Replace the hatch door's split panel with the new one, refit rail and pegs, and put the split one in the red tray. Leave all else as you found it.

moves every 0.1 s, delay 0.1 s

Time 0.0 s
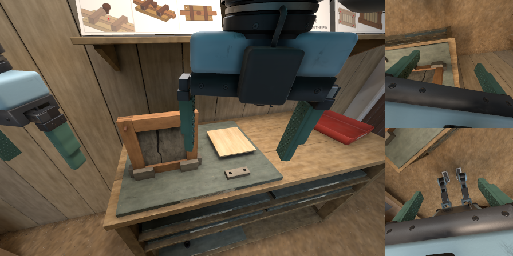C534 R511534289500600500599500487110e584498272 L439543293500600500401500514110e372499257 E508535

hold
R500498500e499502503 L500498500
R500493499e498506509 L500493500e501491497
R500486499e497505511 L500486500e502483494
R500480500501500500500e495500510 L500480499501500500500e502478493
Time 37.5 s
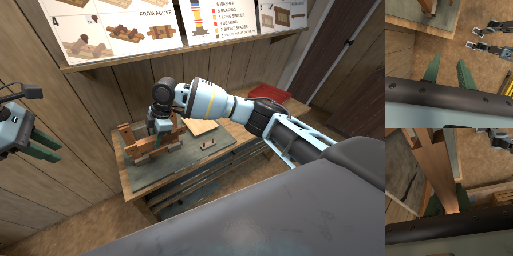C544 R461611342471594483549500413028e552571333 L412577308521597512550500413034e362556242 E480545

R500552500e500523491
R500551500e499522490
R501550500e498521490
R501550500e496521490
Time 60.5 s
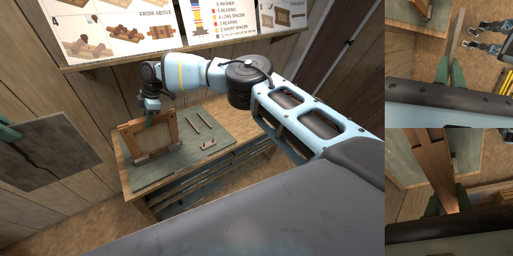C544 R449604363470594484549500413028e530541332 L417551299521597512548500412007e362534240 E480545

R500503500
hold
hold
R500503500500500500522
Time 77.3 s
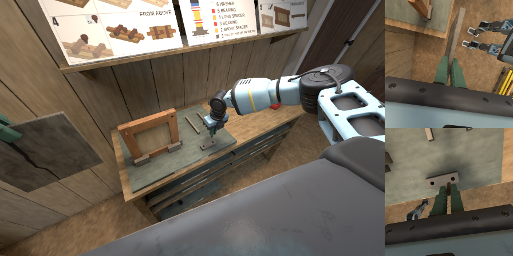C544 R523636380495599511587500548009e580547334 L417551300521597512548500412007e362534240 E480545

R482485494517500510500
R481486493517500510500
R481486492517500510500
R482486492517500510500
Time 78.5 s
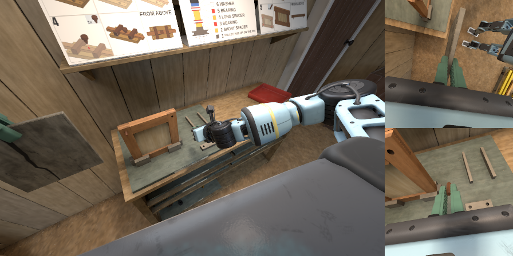C544 R500616370459555573587500549009e593553329 L417551299521597512548500412007e362534240 E480545

R483484490518500510500e490518502
R483484490518500510500
R483484490518500509500
R483484490517500509500
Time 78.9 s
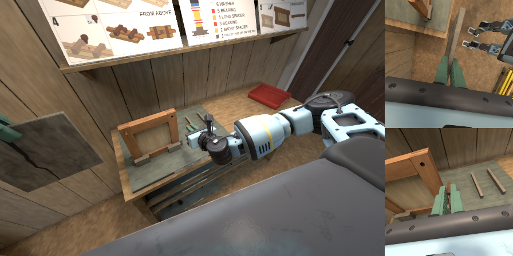C544 R493609366453529584587501548009e589561329 L416551300521597512548500412007e362534240 E480545

R482484492517500509500
R480485495516500509500e477515503
R478490502511500506500
R479495508505500503500
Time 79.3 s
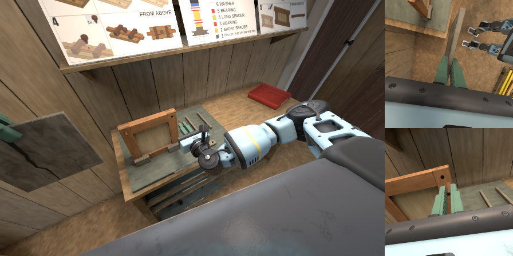C544 R485603363451502587587501549009e581569331 L416551300521597512548500412007e362534240 E480545

R487499507
hold
R500500501
hold
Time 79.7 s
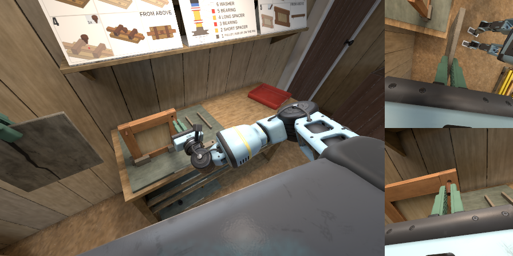C544 R480602366451500587587501549009e576571332 L416551300521597512548500412007e362534240 E480545

hold
R498501503
R496501507
R495501509
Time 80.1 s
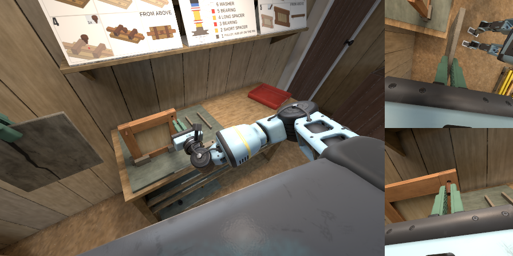C544 R479602367452500587587501548009e576571332 L416551300521597512548500412007e362534240 E480545

R495500508
R496500508
R496500508e495496502
R497500505
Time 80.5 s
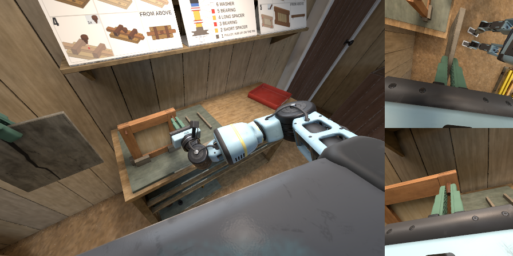C544 R477603370452500587587501548009e574571332 L416551300521597512548500412007e362534240 E480545

hold
hold
R500500500
hold
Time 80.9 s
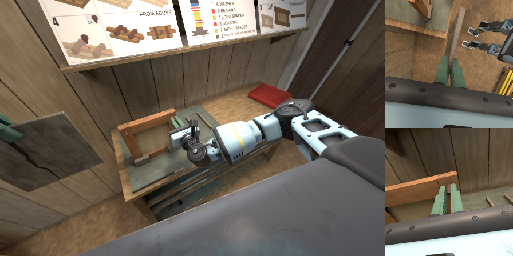C544 R477603371452500587587501548009e573570332 L416551300521597512548500412007e362534240 E480545

R498500504
R495500509
R494499511499500499500
R494499510498500499500
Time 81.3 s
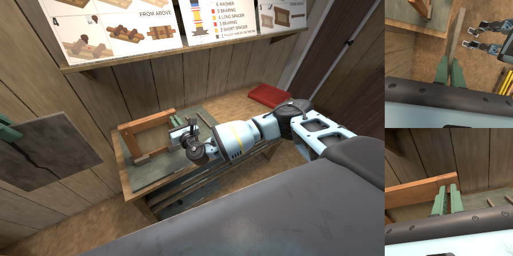C544 R476603374452500587587501548009e572570333 L416551300521597512548500412007e362534240 E480545

R496499507
hold
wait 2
R499500501
R500500500
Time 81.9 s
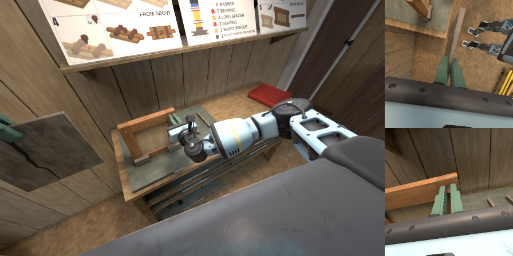C544 R474602376452502588588501548009e571569333 L416551300521597512548500412007e362534240 E480545

R501500499501500500500
R501500498
R501500497501500500500
R502500497
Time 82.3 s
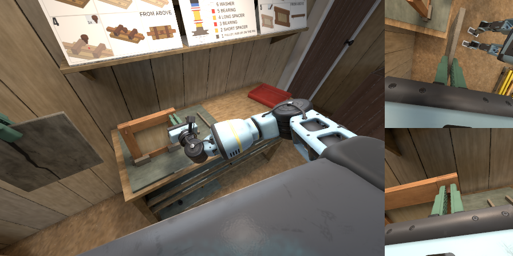C544 R475603375452501588588500548009e571570333 L416551300521597512548500412007e362534240 E480545

R502500497501499501500
R501500498501500501517
hold
hold
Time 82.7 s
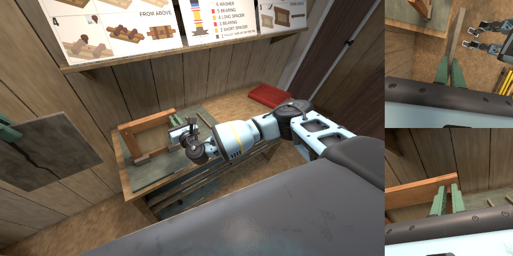C544 R475603374452500587587501548020e572570332 L416551300521597512548500412007e362534240 E480545

hold
R502501498
R507501487e505498500
R516500478500500500514e513498499
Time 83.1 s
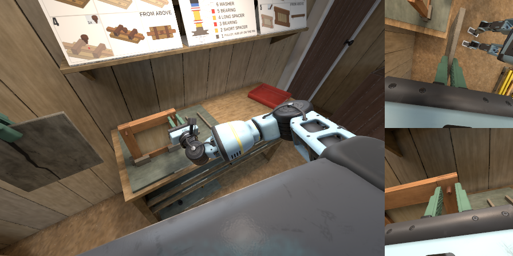C544 R476603373452500588588501548026e572570332 L416551300521597512548500412007e362534240 E480545

R529498480498500499500e528495495
R543498489496500497530e542489491
R550497497495500497500e550483487
R552499502494500497519e552481483
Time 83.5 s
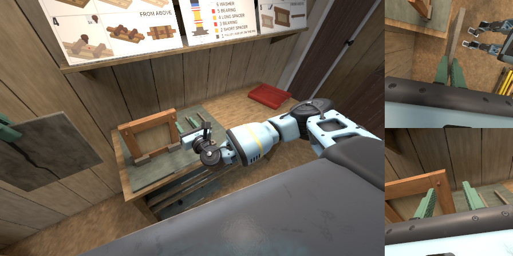C544 R490602366452505587587500548056e583568330 L416551300521597512548500412007e362534240 E480545

R550497504494500497500e551480478
R547497503494500497510e548481475
R539498502495500497500e538485477
R528500502497500498500
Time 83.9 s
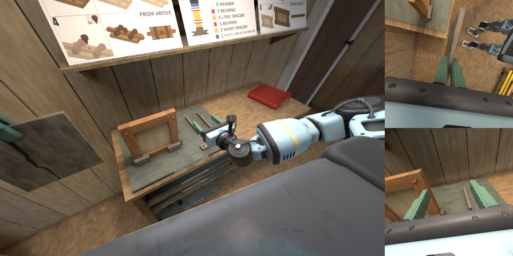C544 R511601367452514587587501548080e605560321 L416551300521597512548500412007e362534240 E480545

R515499502
hold
R500500500499500500500
hold
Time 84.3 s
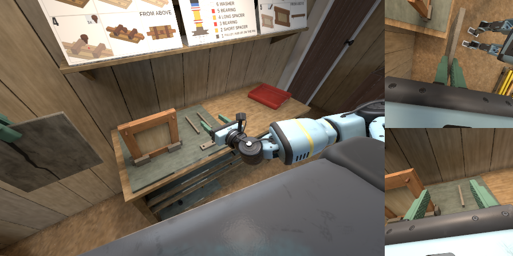C544 R517601367452517586587500549080e612557316 L416551299521597512548500412007e362534240 E480545

hold
hold
B501499499
B502497498
B503495497
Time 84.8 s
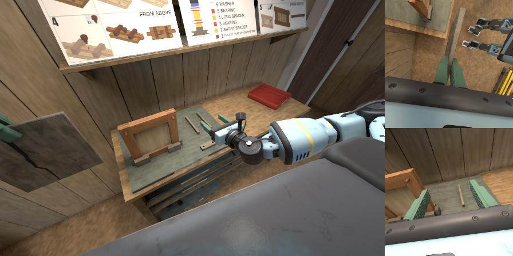C544 R517601367452517586587501549080e612557316 L417551300521597512548500412007e362534240 E480545

B504492497
B506490495
B508488494
B509487493
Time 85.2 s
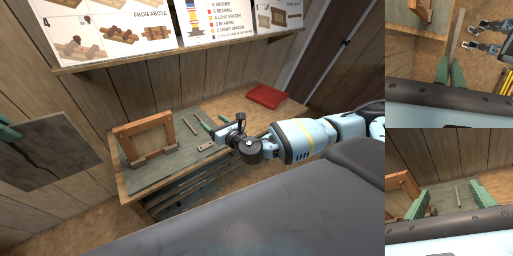C544 R517601367452517586587501549080e612557316 L417551300521597512548500412007e361534239 E480545

B510485492
B511483491
B513480490
B514478489
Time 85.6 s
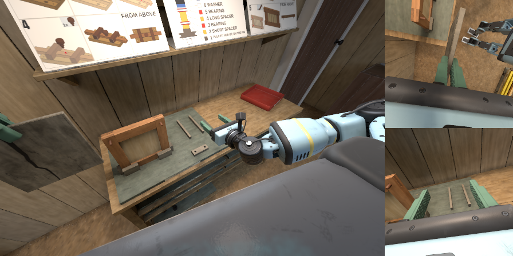C544 R517601367452517586587501549080e611557316 L417551300521597512548500412007e361534238 E480545

B515477488
B516475487
B517473486
B517472485
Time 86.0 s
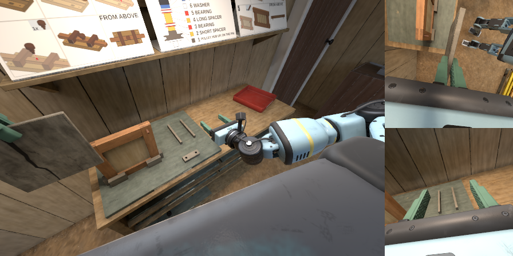C544 R517601367452517586587501549080e611557315 L417551300521597512548500412007e361534238 E480545

B518470484
B520468483
B521467483
B522466483
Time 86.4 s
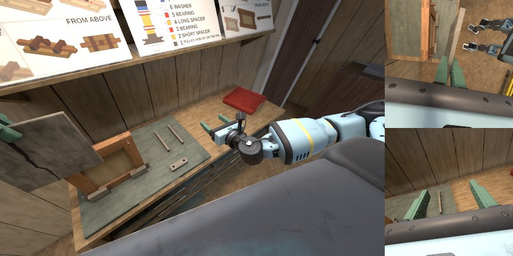C544 R517601367452517586587501549080e611557315 L417551300521597512548500412007e361534237 E480545

B522465482
B523464481
B523463480
B524461480
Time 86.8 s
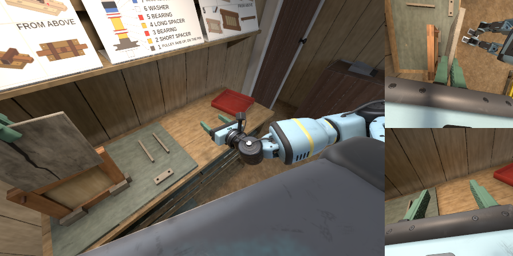C544 R517601367452517586587501549080e610557315 L417551300521597512548500412007e361534237 E480545

B525460480
B525460479
B525460479
B525459479
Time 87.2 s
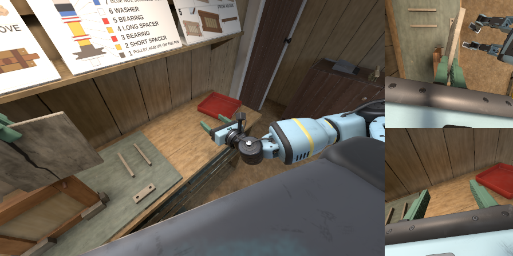C544 R517601367452517586587501549080e610557315 L417551299521597512548500412007e360534236 E480545

B526459479
B526459478
B526459478
B526458478
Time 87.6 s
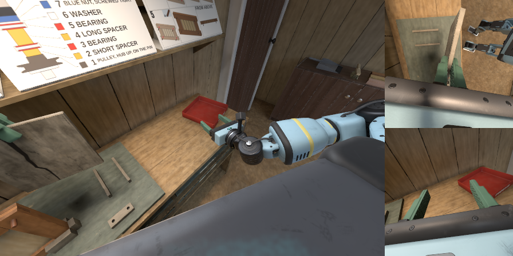C544 R517601367452517586587501549080e610557315 L417551299521597512548500412007e360534236 E480545

B526458479
B526458479
B526459479
B525460479
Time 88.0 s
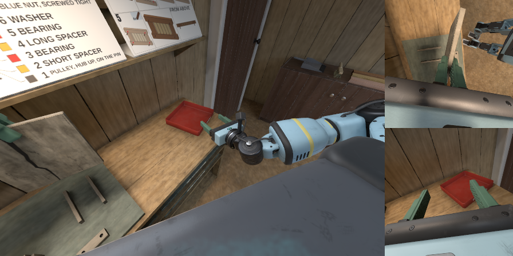C544 R517601367452517586587501549080e610557315 L416551300521597512548500412007e360534236 E480545

B525461479
B524461479
B524461480
B524462481
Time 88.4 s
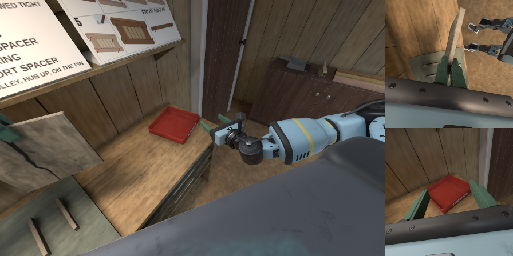C544 R517601367452517586587501549080e610557315 L417551300521597512548500412007e361534237 E480545

B523464481
B522465481
B521466482
B521467483
